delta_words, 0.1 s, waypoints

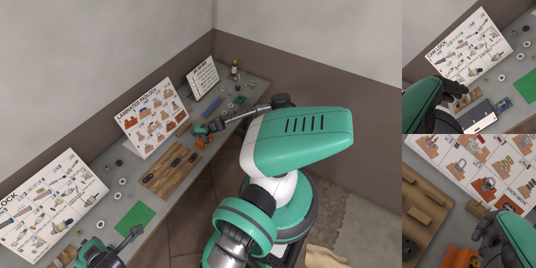R -10 1058 830, -2 100 1, -82 -2 57, 25, tips 17 19 106, 16 75 108, 6 43 74, -10 40 66, -22 39 60. L -275 746 157, 0 100 0, 82 0 -57, 96, tips 15 12 123, 21 -106 124, 4 -106 125, -13 -107 122, -28 -104 102. Base. Camera 1127, 0 77 64, 100 0 0

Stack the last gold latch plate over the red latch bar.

R left 50 down 10 near 80 tipaway 0 open 1t500499500i500501500m500500500r500500499l500500500 L left 1 tipaway 0 B500500500
